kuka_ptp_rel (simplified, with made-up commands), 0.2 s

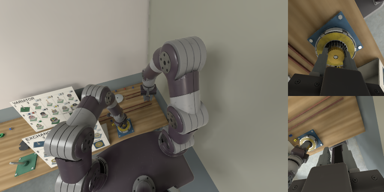R joints -1 10 14 122 1 34 15, 365 -181 1164, 0 1 -100, -25 -97 -1, 31. L joints -29 35 49 91 2 6 -110, 338 37 933, 0 0 -100, -69 72 0, 39. Torso joints 885. Base. Camera 10 -25 1750, 54 -19 -82, -34 -94 0

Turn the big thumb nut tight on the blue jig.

L: PTP_REL {A1 0.00, A2 -0.02, A3 0.03, A4 -0.02, A5 0.05, A6 0.01, A7 -0.05}
L: GRIP(24.9)
